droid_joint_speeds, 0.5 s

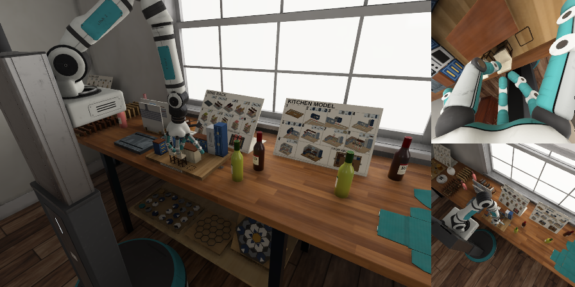R joints 36 44 131 37 13 104, 345 -162 113, 0 17 -99, -100 -5 -1, 21, tips 0 -19 147, 110 -36 131, 10 14 147, -11 15 146, -111 -36 131. Torso joints 867. Base. Camera -323 -886 614, 71 54 -45, 58 -81 -6

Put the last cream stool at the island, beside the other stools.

[0.00, -0.24, 0.09, -0.30, 0.13, 0.31, 0.84, 0.000, -0.003, 0.000, 0.000, 0.000, 0.000, 0.004, 0.003, 0.000, -0.002, 0.003, 0.000, 0.000, 0.000, 0.000, 0.000, 0.000, 0.000, 0.000]
